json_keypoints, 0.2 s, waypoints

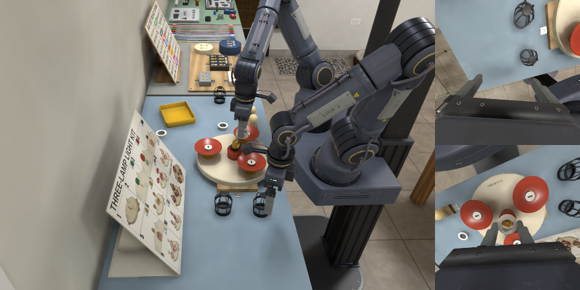R 349 -10 161, 0 0 -100, 28 96 0, 42. L 297 302 160, 0 0 -100, -39 -92 0, 110. Base. Camera 504 967 854, -6 -79 -61, -100 5 2
{"right": {"points": [348.3, -9.2, 281.2, 339.9, -39.5, 161.3, 357.2, 19.8, 161.0]}, "left": {"points": [296.7, 301.7, 280.2, 271.7, 241.7, 160.2, 322.4, 361.4, 160.2]}, "base": [0.0, 0.0, 0.000]}

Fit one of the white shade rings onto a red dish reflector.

{"right": {"points": [332.0, 41.3, 281.2, 328.5, 15.7, 161.2, 334.1, 66.6, 161.1]}, "left": {"points": [298.1, 300.3, 280.4, 272.4, 240.9, 160.2, 323.0, 360.6, 160.5]}}
